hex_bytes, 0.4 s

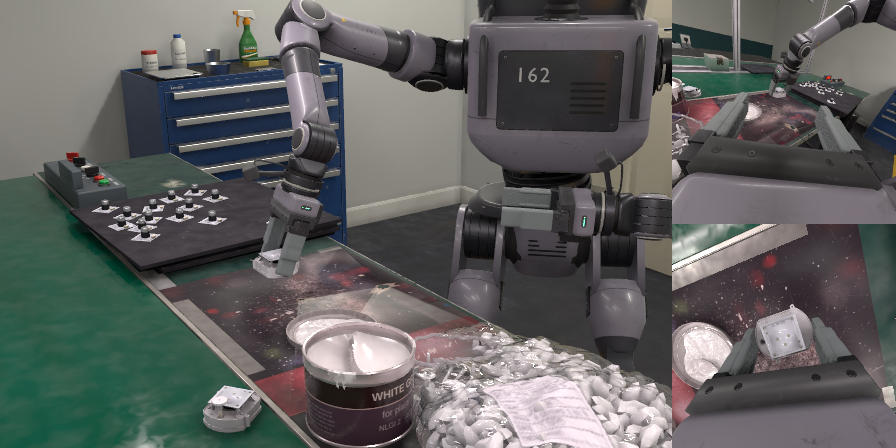R -113 482 1264, -34 93 -14, -39 0 92, 75. L 260 372 1184, -98 -4 21, 21 -1 98, 94. Camera 1311, -1 32 95, 100 3 0

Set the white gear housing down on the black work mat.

7688169DD7F47EE81D449800800800800800800000
